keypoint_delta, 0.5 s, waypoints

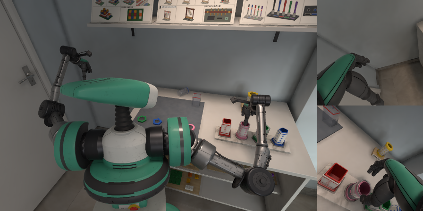R 435 643 729, 2 100 1, 32 -1 95, 60, tips 15 9 125, 24 84 125, 6 85 125, -10 40 66, -22 39 59. L -489 497 1047, 0 100 0, 1 0 -100, 96, tips 15 12 123, 21 -106 124, 4 -106 125, -13 -107 122, -28 -104 102. Base. Camera 784, -3 59 81, 100 5 0

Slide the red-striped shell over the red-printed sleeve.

R403495662496500495500500504t500498500i500503500m500502500r500500500l500500500 L500501500 B500500500
